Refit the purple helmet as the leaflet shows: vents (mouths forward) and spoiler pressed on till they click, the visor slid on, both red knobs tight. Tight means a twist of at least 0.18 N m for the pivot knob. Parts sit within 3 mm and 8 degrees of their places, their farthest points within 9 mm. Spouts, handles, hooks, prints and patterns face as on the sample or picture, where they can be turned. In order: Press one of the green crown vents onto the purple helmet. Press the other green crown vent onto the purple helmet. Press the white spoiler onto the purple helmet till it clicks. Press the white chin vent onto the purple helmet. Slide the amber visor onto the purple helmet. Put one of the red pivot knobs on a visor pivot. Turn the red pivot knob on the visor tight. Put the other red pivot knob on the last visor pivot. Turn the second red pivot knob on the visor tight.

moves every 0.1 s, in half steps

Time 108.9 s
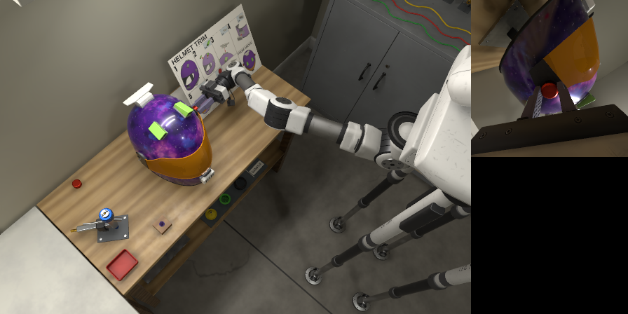C564 R477789435436505424567455441030e548745407

hold
R500500500496502493500
R500500500472504465500
R500500500444506437500e504478511
R500500500431508422500
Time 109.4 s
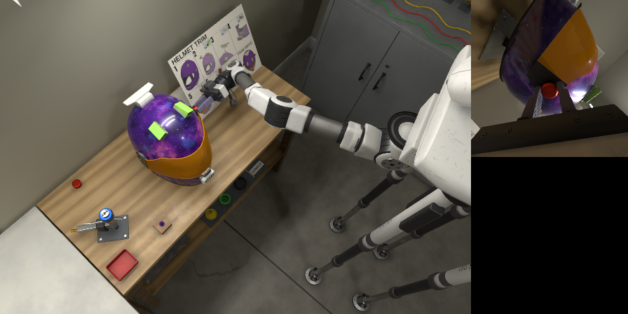C564 R477789435436505423553430451030e549744408

R498502501428508416500
R498502501430508415500e505478509
R498502501432508414500
R498502501432508414500
R498502501429508414500
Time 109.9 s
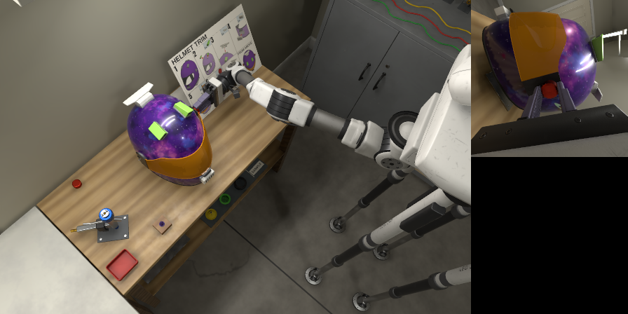C564 R477789435436504423484402508030e550740412

R499504503429508414500
R499504503430508415500
R498504501430508415500
R498504501430506415500
R500504500428506416500
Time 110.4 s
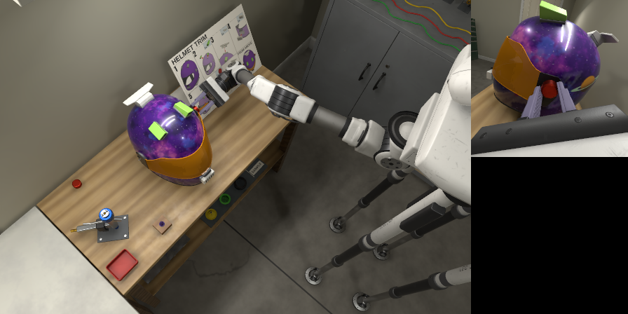C564 R477789435436505423429460557030e551737414

R500504500428508416500e500496500
R501506502427508415500
R500506500427508415500e498502492
R500506500430508415500
R500506500430508415500
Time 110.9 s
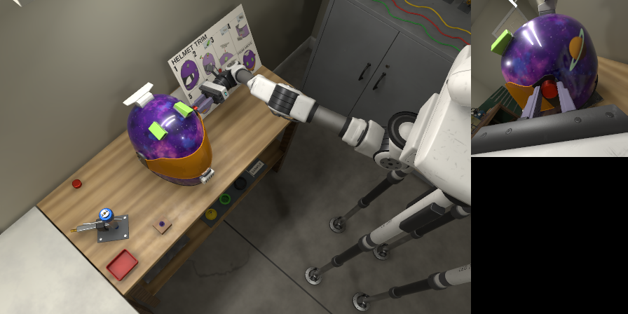C564 R477789435436504423436553556030e551737414

R502504499430510415500e495494491
R502504499429510414500
R502504499429508414500
R502504499430506415500e499498498
R502504499430506415500
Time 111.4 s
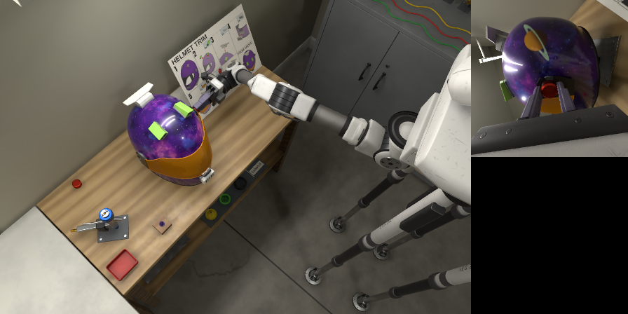C564 R477789435435504424500600505030e552737415

R502504499435506420500
R502504499458504445500
hold
R502502499
hold
R502502499502498499513
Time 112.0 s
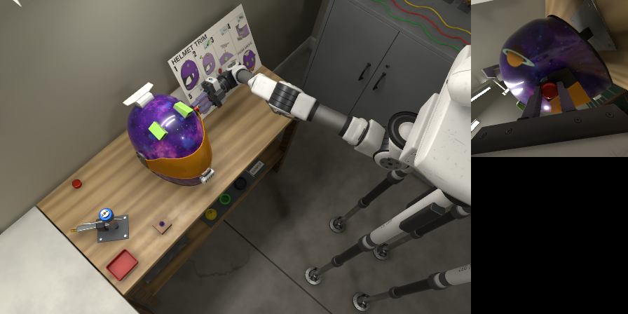C564 R477789435435504424537589473030e552736415

hold
hold
hold
R500500500507500505500
R500500500529498532500
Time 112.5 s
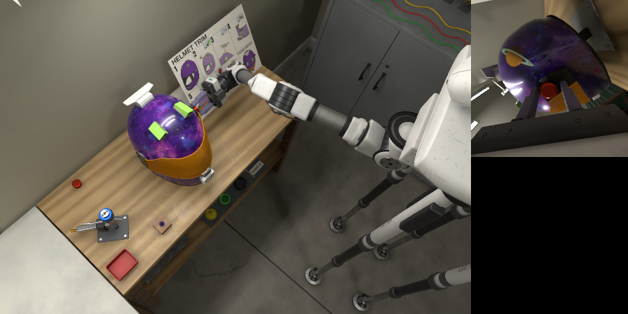C564 R477789435435505424536590475043e552736415

R500500500556494563500
R500500500570494580500e494510490
R500500500572494584500
R499500498571494582500
R499502498573494581500
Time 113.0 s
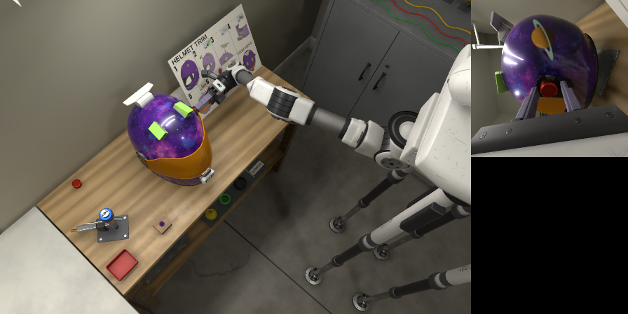C564 R477789435435505424473592530043e550739412

R500500500574494583500e493514488
R500500500574492583500
R500498500572492584500
R499500498572492584500e497516486
R499502498572494584500
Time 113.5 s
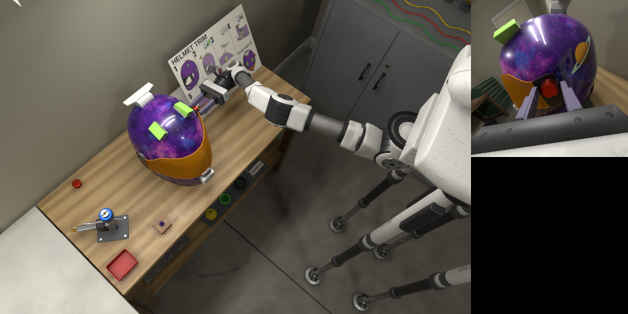C564 R477789435436506424425518564043e549743408

R500500500571494582500e497512490
R500500500571494582500e499506494
R500500500572492584500e502502499
R500500500574492583500e500502500
R501500502574494583500e499500503
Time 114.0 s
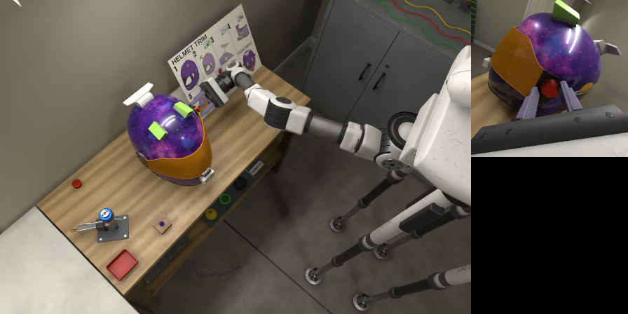C564 R477789435436506424444428542043e548745407

R500500500572494584500e500500500
R500500500572494584500e500500500
R500500500573492581500e500502500
R500500500573492581500e500502500
R500500500572494584500e500502500
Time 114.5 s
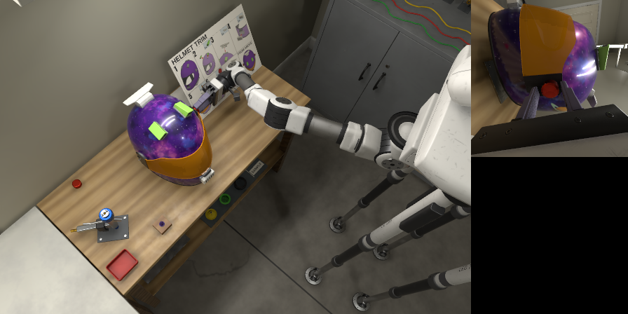C564 R477789435436506424512402482043e548745407

R500500500572494584500e499500498
R500500500574494583500e500494500
R500500500568494577500e500500500
R500498500543496549500
R500502500518498520500
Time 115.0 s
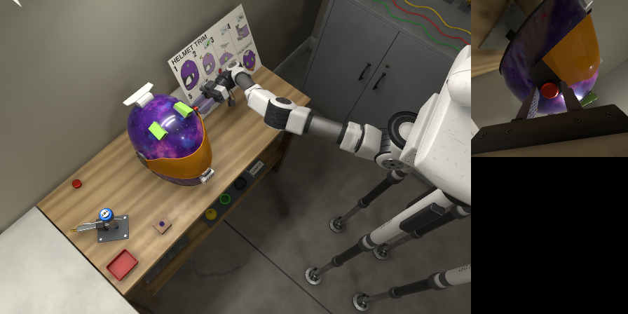C564 R477789435435506424565452441043e548745407

R500500500
R500500500500500500460
R500500500500500500460
R500500500500500500460
R500500500500500500465
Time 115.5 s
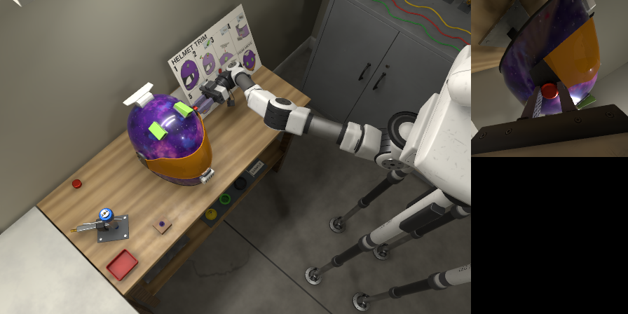C564 R477789435435506424566455440030e548746406

hold
hold
R500500500494500494500
R500500500470502466500e503488510
R500500500444506437500
R498500501431508422500
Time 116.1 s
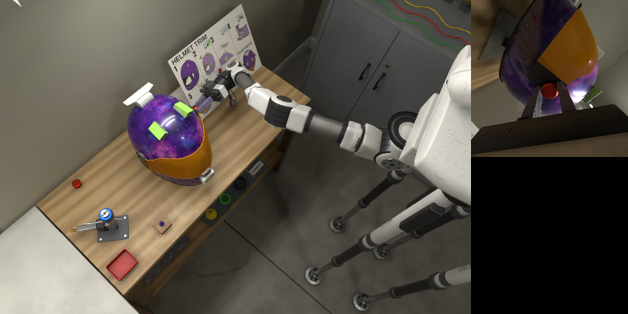C564 R477789435436505423553430452030e549744408

R499500503431510417500e502478512
R499502503430510415500
R499502503429510414500e503474510
R499502503429508414500
R499504503430508415500
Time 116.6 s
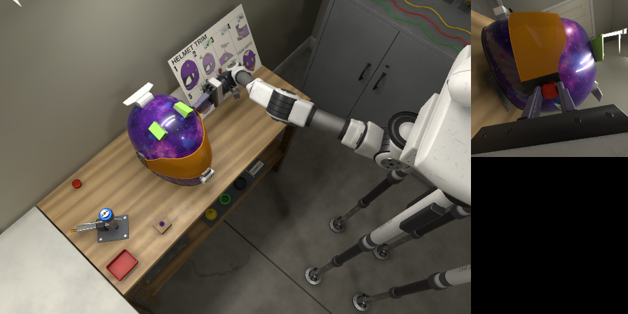C564 R477789435436504423484402508030e550740412

R499504503432508414500
R499504503431508413500
R499504503429506414500
R499506503430506415500
R499506503430508415500
